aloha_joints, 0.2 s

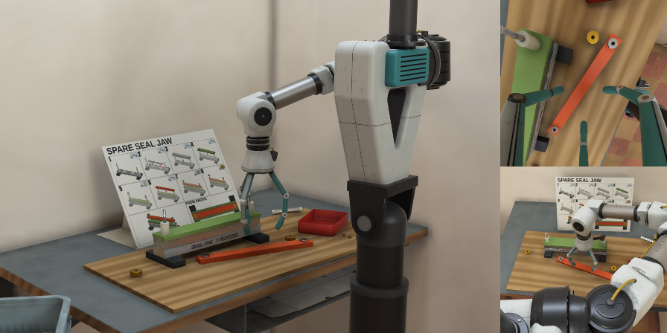R joints 86 47 -107 104 -98 71 81, 450 -159 92, 0 0 -100, -93 36 0, 89, tips 0 -51 200, 44 25 200, -44 26 200. Torso joints 466. Base. Camera -738 1331 674, 62 -76 -22, -77 -63 0
[1.502, 0.812, -1.874, 1.818, -1.714, 1.243, 1.406, 0.51, 0.000, -0.051, 0.200, 0.044, 0.025, 0.200, -0.044, 0.026, 0.200, 0.466, 0.000, 0.000, 0.000]

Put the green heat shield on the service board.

[1.570, 0.792, -1.836, 1.791, -1.635, 1.313, 1.307, 0.51, 0.000, -0.051, 0.200, 0.044, 0.026, 0.200, -0.044, 0.026, 0.200, 0.466, 0.000, 0.000, 0.000]
